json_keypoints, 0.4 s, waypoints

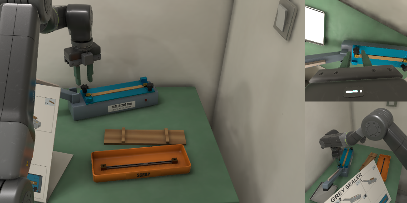R 705 215 113, 0 0 -100, 84 -54 0, 32. Base. Camera -238 -389 780, 78 29 -56, 38 -92 5
{"arm": {"points": [705.4, 215.5, 233.3, 682.9, 229.5, 113.3, 727.0, 201.1, 113.2]}, "base": [0.0, 0.0, 0.000]}

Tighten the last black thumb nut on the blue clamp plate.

{"arm": {"points": [695.3, 212.8, 285.1, 655.2, 207.6, 165.2, 735.1, 216.8, 165.0]}}
